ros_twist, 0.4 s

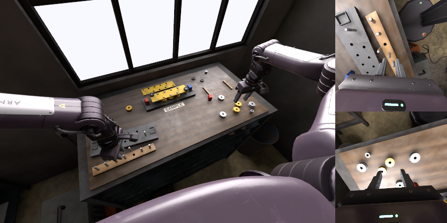R 485 -579 109, 0 0 -100, 5 100 0, 52. L 388 96 106, 0 -1 -100, -92 40 0, 23. Base. Camera 127 -22 661, 58 -20 -79, -32 -95 0

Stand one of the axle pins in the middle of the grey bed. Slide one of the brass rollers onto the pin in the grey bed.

right_twist: {linear: {x: -0.001, y: -0.010, z: -0.006}, angular: {x: 0.01, y: 0.00, z: 0.00}}
right_gripper: {position: 0.052}
left_twist: {linear: {x: 0.000, y: -0.011, z: 0.002}, angular: {x: 0.01, y: 0.00, z: 0.00}}
left_gripper: {position: 0.023}
cmd_vel: {linear: {x: 0.008, y: 0.030}, angular: {z: -0.054}}
